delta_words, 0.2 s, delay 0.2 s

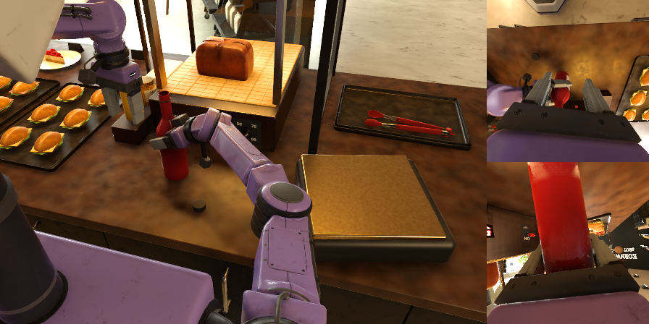R -221 601 853, -70 49 51, -59 0 -81, 78. L -274 451 736, 0 100 0, -87 0 49, 62. Camera 728, -1 63 78, 100 1 0

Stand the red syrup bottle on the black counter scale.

R right 15 up 19 near 5 ccw 2 close 10 L right 0
